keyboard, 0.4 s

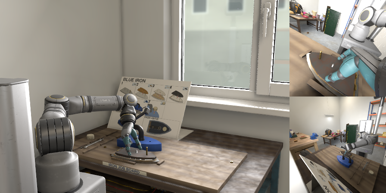R -45 448 1184, 38 89 -24, -49 -3 -87, 44, tips 14 1 106, 10 77 106, 6 38 53. Base. Camera 498, 0 19 98, 100 1 0

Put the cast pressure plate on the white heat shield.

> a1 r1 s1 z12 thumb -3 -50 5 index -2 49 5 middle 0 -1 6
